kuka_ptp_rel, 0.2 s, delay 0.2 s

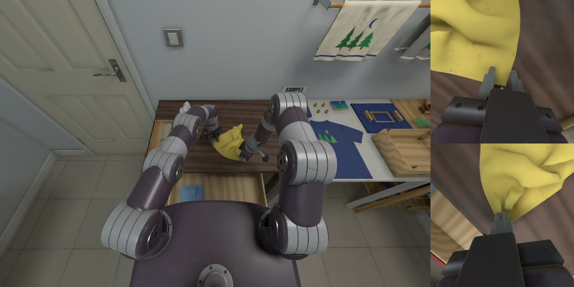R joints 1 45 38 86 70 14 -131, 451 -143 812, 12 22 -97, 88 -48 0, 2. L joints -17 89 -4 46 10 54 -131, 557 5 796, -13 -10 -99, -61 79 0, 31. Torso joints 765. Base. Head 0 57. Camera 14 -1 1627, 54 0 -84, 0 -100 0

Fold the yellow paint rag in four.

R: PTP_REL {A1 0.00, A2 0.19, A3 -0.24, A4 0.03, A5 -0.18, A6 0.02, A7 0.18}
R: GRIP(0.0)
L: PTP_REL {A1 0.00, A2 0.54, A3 -0.18, A4 -0.64, A5 -0.04, A6 0.36, A7 0.07}
L: GRIP(24.8)
